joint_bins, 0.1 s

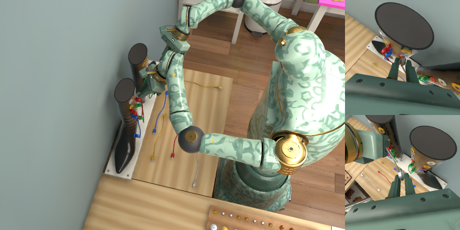R joints 98 42 -78 101 110 -80 34, 556 -105 347, 37 44 -82, 77 -64 0, 12. L joints 92 6 -76 77 89 -126 129, 615 40 306, 55 23 -80, 39 -92 0, 18. Torso joints 340. Base. Camera 348 730 1459, 9 -47 -88, -97 -22 2

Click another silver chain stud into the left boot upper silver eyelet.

128 127 128 127 128 128 128 0 128 128 127 130 129 127 131 67 128 128 128 128
